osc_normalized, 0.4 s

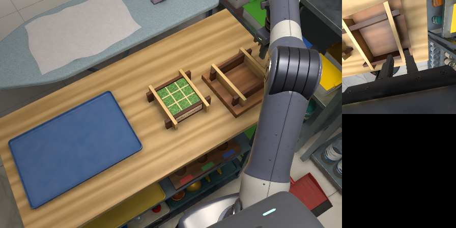R 560 -276 163, -1 0 -100, 28 -96 0, 28. Base. Camera -1 188 1009, 46 -9 -88, -29 -95 -5

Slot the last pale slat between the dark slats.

done
